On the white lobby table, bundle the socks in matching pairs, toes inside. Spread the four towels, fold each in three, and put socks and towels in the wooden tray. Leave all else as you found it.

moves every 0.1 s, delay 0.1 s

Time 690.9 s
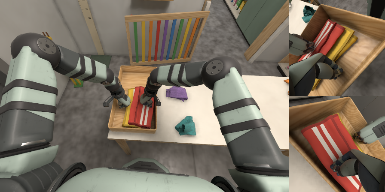C558 R509667335545589497411545506000t511540603i518539604m503540605r490538602e549566304 L465668333455589503411455506000t510459603i517461604m502460606r489461602e435554310 E505558

Lt501505501i501497501m501498499r500496500
Li501496501m500498499
Lt500506500i502497501r500497500
Lt501497499i500505499m500505499r500503500
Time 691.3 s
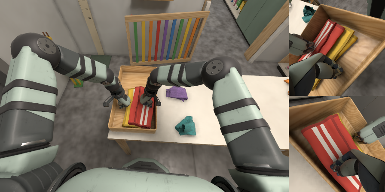C558 R509667335545589497411545506000t511540603i518539604m503540605r490538602e549566304 L465668333455589503411455506000t511460604i518458605m503458606r489459602e435554310 E505558

Lt502485494i499512495m501509497
Lt504475488i497517492m501511495
Lt504473486i496515492m502511494
Li496511494
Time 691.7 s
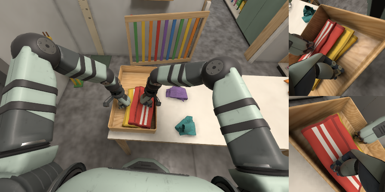C558 R509667335545589497411545506000t511540603i518539604m503540605r490538602e549566304 L465668333455589503411455506000t512458603i520464603m504459606r489462602e435554310 E505558

Lt504474486i497514492
Lt501505501i501495502m499499500r500496500
Lt500506501i502495502
hold
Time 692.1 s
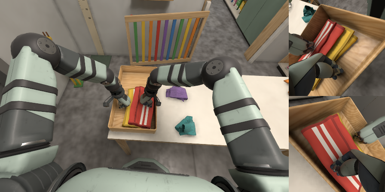C558 R509667335545589497411545506000t511540603i518539604m503540605r490538602e549566304 L465668333455589503411455506000t511457603i518462604m503459606r489461602e435554310 E505558

Lt499506500i502497501
Lm500499500
Lt499504500
Lt499502500i501498501m499500500
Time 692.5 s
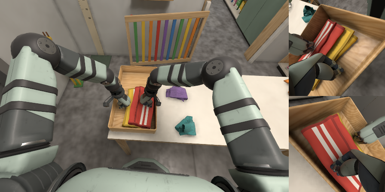C558 R509667335545589497411545506000t511540603i518539604m503540605r490538602e549566304 L465668333455589503411455506000t511459602i519461605m503458606r489458602e435554310 E505558

Lt499501500
Lt500496499i500502499m500505499r500504500
Lt501485495i499508497m501508497
Lt503476488i498513493m502511495
Lt500497500i499499501m501502499r501500500
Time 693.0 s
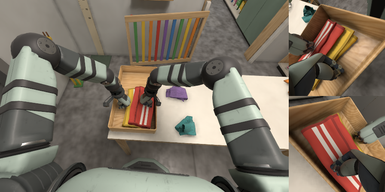C558 R509667335545589497411545506000t511540603i518539604m503540605r490538602e549566304 L465668333455589503411455506000t511456601i520464603m502460606r489461602e435554310 E505558

Lt499510503i500493502m501496500r500496500
Lt499506503i502497501m499498500
Lt498508503i501497501m500498500
Lt498507502i501498501r500499500
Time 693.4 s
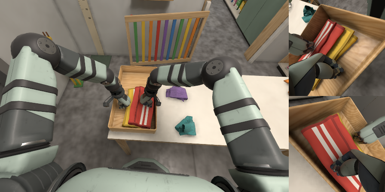C558 R509667335545589497411545506000t511540603i518539604m503540605r490538602e549566304 L465668333455589503411455506000t512454601i519461604m503460605r489458602e435554310 E505558

Lt498508502i501498501
Lt497508502
Lt497506502i501499501
Lt497508502i501498501
Li501498501
Lm499498501
Lt496506502
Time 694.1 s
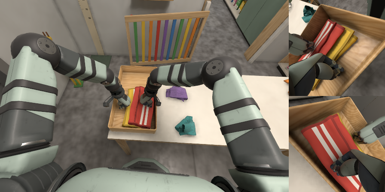C558 R509667335545589497411545506000t511540603i518539604m503540605r490538602e549566304 L465668333455589503411455506000t512455600i521460605m503461605r490458602e435554310 E505558

Li501498500
hold
Li502498500m500498501
hold
Lt496506502
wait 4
L505493498500500495500
L509488496500500489500i502497501
L510485495500500487500e475499494
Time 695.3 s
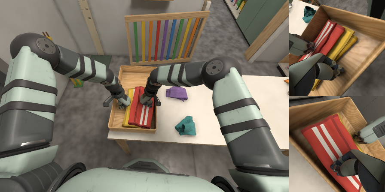C558 R509667335545589497411545506000t511540603i518539604m503540605r490538602e549566304 L466667333457590503410457506000t512456600i521461605m503461605r490458602e434554310 E505558

L511486495499500487500
L515491495499500488500
L519496495499500490500
R501500499 L521499495499500491500
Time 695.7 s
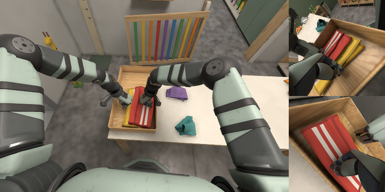C558 R509667335545589497411545506000t511540603i518539604m503540605r490538602e549566304 L471662331475597502404474506000t512456600i522460605m503461605r490458602e425553308 E505558

L520499495500500491500
L512499496500500494500
Lt497494499i499506497m500505500r500504500
Lt500484493i496513493m501507497
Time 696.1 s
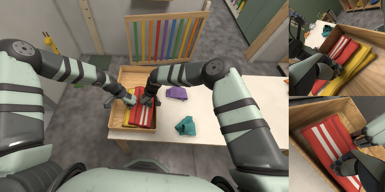C558 R509667335545589497411545506000t511540603i518539604m503540605r490538602e549566304 L479662330486599501401486507000t512455600i522460605m503461605r490458602e423556308 E505558

Ri498485492 Lt501480490i496514493m501509496
Lt502480489i498512493m502508495
Lt504482490i501512493
hold
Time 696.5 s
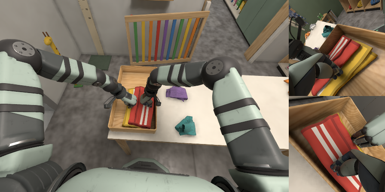C558 R509667335545589497411545506000t511540603i518539604m503540605r490538602e549566304 L479662330486599501401486507000t511453601i516465602m504462606r490462602e423556308 E505558

Lt504480489
L501500499i500511494
L501502499
R501500499 L502505499
L501506499t505482490i499513493m501510494
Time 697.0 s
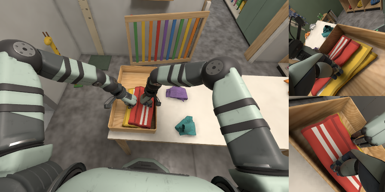C558 R509667335545589497411545506000t511540603i518539604m503540605r490538602e549566304 L479663330486599501401486507000t511451601i517463603m503461606r490462602e424557308 E505558

L501506499
L501506499
R501501499 L501506499
L501506500
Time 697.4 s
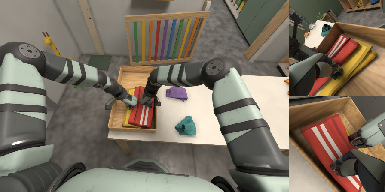C558 R509667335545589497411545506000t511540603i518539604m503540605r490538602e549566304 L479665330486599501401486507000t511450601i517462604m503461606r490462602e424559309 E505558

L501507499
L501505499
L501503499t505483489
R501500499
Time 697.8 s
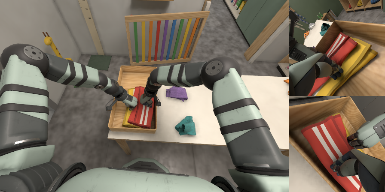C558 R509667336545589498411545506000t511540603i518539604m503539605r490538602e549566304 L480667330487599501401487506000t511450600i517462604m504467602r490462602e425560310 E505558

hold
hold
L501502499t505484490
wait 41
L500502499
L497502499
L494502499
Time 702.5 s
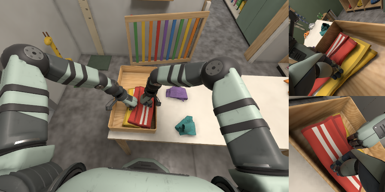C558 R509667335545589497411545506000t511540603i518539604m503539605r490538602e549566304 L479667330487599501401487507000t511449600i517463604m504467602r490462602e425561310 E505558

L491502500
L490502500t505485491
L490501499
L490501499
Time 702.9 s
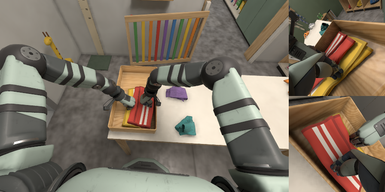C558 R509667335545589497411545506000t511540603i518539604m503539605r490538602e549566304 L476668330487599501401487507000t511449599i517463604m504467602r490462602e423560309 E505558

L490501499
L490500500
L490500499
L491501499500500501500
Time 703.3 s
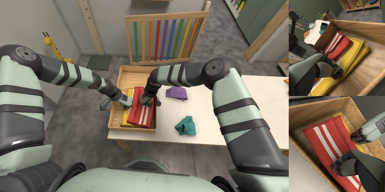C558 R509667335545589497411545506000t511540603i518539604m503539605r490538602e549566304 L472668330487599501401487507000t511449599i517463604m504467602r490462602e421560308 E505558

L492501499500500504500
L494501499500500508500
L495501499501500510500e513496504
L495501499501500510500e513497504
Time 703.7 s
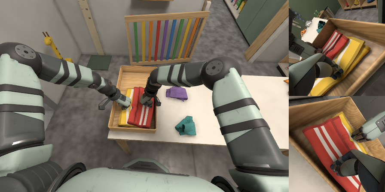C558 R509667335545589497411545506000t511540603i518539604m503539605r490538602e549566304 L469668330480598501402480507000t511449599i517463604m504467602r490462602e422558308 E505558

L495501499501500510500e515496504
L494501499500500510500e516497504
L496501499500500507500
hold
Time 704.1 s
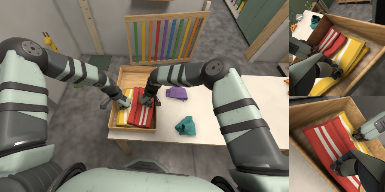C558 R509667335545589498411545506000t511540603i518539604m503539605r490538602e549566304 L467668331467594502406467507000t511449599i517463604m504467602r490462602e427556309 E505558

hold
hold
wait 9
R500495499500500501500t505520489i498487494m501494496r499502500 L499496499500499500500t505488493i498511494m500501499r500498501
R499489499500500503500t503504497i500501499m500507501r499509501 L500491499500499499500t503506501i500497500m500494500r499493501
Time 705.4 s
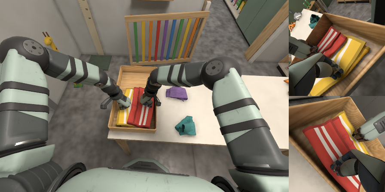C558 R509667335545589497411545506000t511540603i518539604m503539605r490538602e549566304 L467668331466594503406466507000t511449599i517463604m504467602r490462602e428556309 E505558

R498486499500500504500t501483502i500518502m499520502r498521501 L501488499t502525506i501480503m498475504r499479502
R498487498500500504500t501474502i500522501m500523500r500524500e511498500 L503487499500500498500t501534505i500472502m499470503r500475500
R499487499501500504500m499518499r500519500e510498500 L503486498t501534506i500475502m499470505r500481499
R500486499501501505500i499513499m500510498r501509499 L502485498500500498500i501479503m498474507r501491498
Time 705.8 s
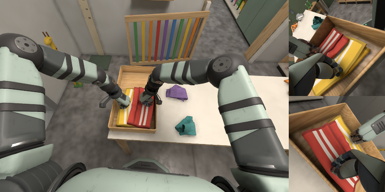C558 R508662335541591497409541506013t512529604i518552606m504555607r488556603e553563304 L467663330468595502405468506000t512450597i518460602m504463598r489445604e426552308 E505558

R502481500501504507500t500494500r501504499 L500481500500499495500t500533509m499477508r501496499
R504475500501506509500m500502500 L497475501500497492500t500531509i501480506m499476510
R505473501501507511500 L495472501500496490500t500531509
R505472501501508511500 L494471501500496489500r500499500
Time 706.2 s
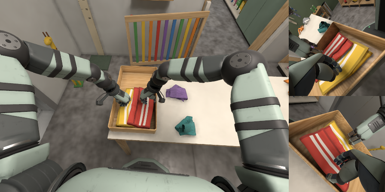C559 R508655335532595497406532511038t512514605i517565605m504565605r489565602e561559302 L467656331475597502403475504000t512451595i518460599m504461595r490435602e420548304 E505558

R506473500501508511500 L494472501500496490500t499532508i502479507m498476510
R506474501502508511500 L494474501500496491500
R512479501503511509500 L494478502500496492500i503478508
R517484501503514507500 L493485503500495493500t498532508e481504488
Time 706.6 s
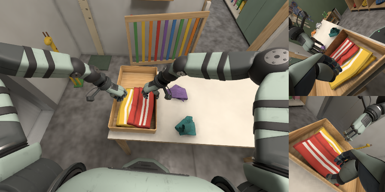C558 R510644336515599497404516523039t512513605i517565605m504565605r490566602e575555299 L465644332489599501401489498000t512452595i518461599m504461594r490434602e409545297 E505558

R521488501503516506500 L493488503500494494500m497475511e481506488
R522488502503516505500 L492488503501494494500t497533506i503477507e483505488
R521488502504515505500 L492487503501494494500t498525504i501484503m500483506
R521487501504515505500 L492487503501494494500t500510501i499493500m500494501
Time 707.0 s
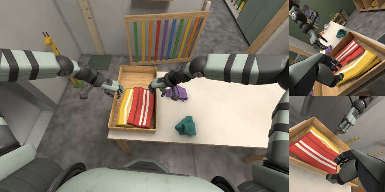C558 R518638337506600499410506544039t512513605i517565605m504565605r490566602e587554293 L462638333499600501400499490025t510477602i521441607m502440605r490434602e401546291 E505558

R521488501503516505500 L492488503501494494500t501504501i498497499
R521488501503516505500e523504484 L492488503501494495500t501501501m501499500
R521488501503515506500 L492488504501495495500t501500501m501500500
R521488502504516506500 L492488504501495494500
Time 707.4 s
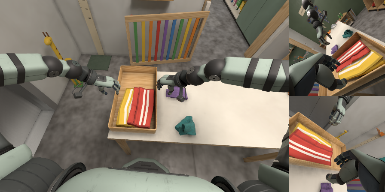C558 R527632339498600505424495565039t512513605i517565605m504565605r490566602e601554284 L458632336508600502402509480041t511487603i519434606m502434606r490434602e393547284 E505558

R521488502504516505500 L493488503501494494500i499500500
R519489501503514505500 L493489502501494495500t502500501i499500499
R512492500502509503500 L495492501501496497500
hold
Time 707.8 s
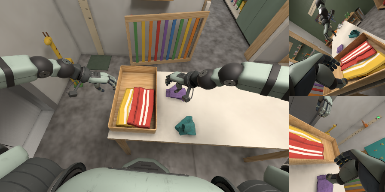C558 R535628340492599511441486579039t512513605i517565605m504565605r490566602e607555277 L455628338516599505405517473041t512487604i518435606m503434606r490434602e389549279 E505558

hold
hold
hold
hold
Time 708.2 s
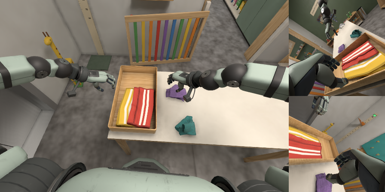C558 R535627340492599511442486580039t512513605i517565605m504565605r490566602e607554277 L455628338516599505405517472041t513487605i518434605m503434606r490434602e389549279 E505558

hold
R500500499
hold
hold
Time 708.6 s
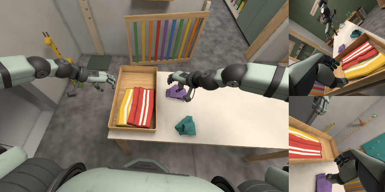C558 R535628340492599511441486580039t512513605i517565605m504565605r490566602e607554278 L455628338516599505405517472041t513487605i518434605m503434606r490434602e389549279 E505558

hold
R500499499
B500496500
B500490500
B500483501
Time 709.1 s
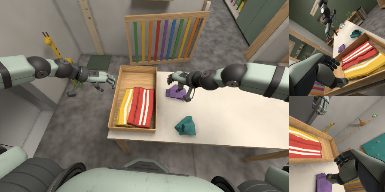C558 R536627340492599511441486580039t512513605i517565605m504565605r490566602e607554278 L455628338517598505405517472041t513487605i518434605m503434606r490434602e389549279 E505558

L504498499500500500500 B500476501
B501469501
B501463501
B501457502
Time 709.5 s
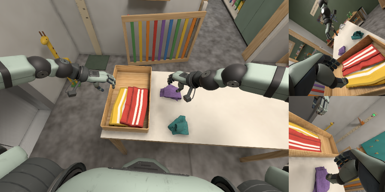C558 R536627340492599511441486580039t512513605i517565605m504565605r490566602e605555278 L456627338517598505406517472041t513487605i518434605m503434606r490434602e387549280 E505558

B500452502
B500447502
B501441502
B501438503
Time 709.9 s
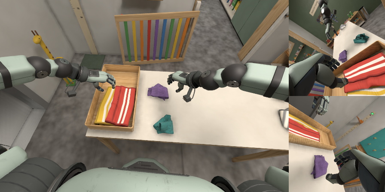C558 R536627340492599511441486580039t512513605i517565605m504565605r490566602e604555277 L456628338517598505406518472041t513487605i518434605m503434606r490434602e386549280 E505558

B501433503
B501432502
B501429502
B501428503
